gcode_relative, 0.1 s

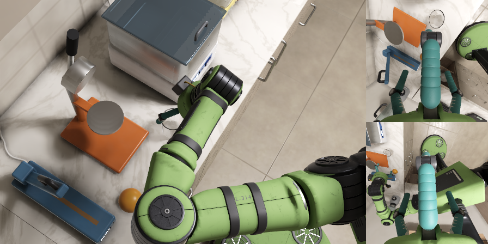R 286 21 661, 0 0 -100, 0 -100 0, 102. L 348 406 297, 21 23 -95, 15 -97 -20, 102. Camera -33 549 1184, 38 -15 -91, -22 -97 7

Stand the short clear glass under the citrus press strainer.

T2 G91 G1 X7.2 Y-1.1 Z-21.1 A2.1 B-2.1 C1.9 S102.0
